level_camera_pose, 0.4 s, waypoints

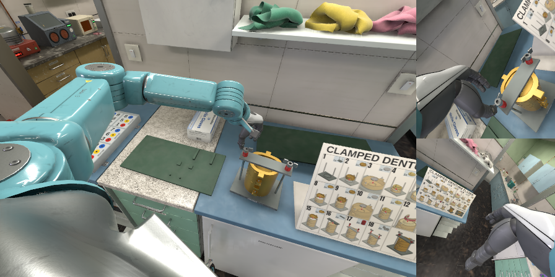R 505 90 -208, 0 100 0, 64 0 77, 96, tips 15 -12 123, 21 106 124, 4 106 125. L 132 421 423, 0 100 0, -71 0 -71, 44, tips 12 -18 124, 24 -76 126, 6 -76 126. Base. Head 40 44. Camera 638, 0 70 72, 100 0 0
R626522198500600500564500577096t500500500i500500500m500500500 L533605356500600500429500429044t500500500i500500500m500500500 B500500500 E500500

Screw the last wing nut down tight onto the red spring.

L531602353500600500429500429043t503500500
